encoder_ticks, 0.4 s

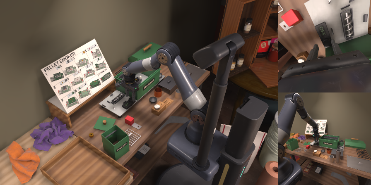R joints -7 46 78 0 56 -85, 560 60 103, 0 0 -100, 100 3 0, 45. Torso joints 507. Base. Camera -396 919 1278, 53 -52 -66, -71 -71 -1
1969,2568,2935,2046,2688,1086,45,507,0,0,2048

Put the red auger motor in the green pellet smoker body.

1907,2525,3015,2047,2650,1510,48,507,0,0,2048
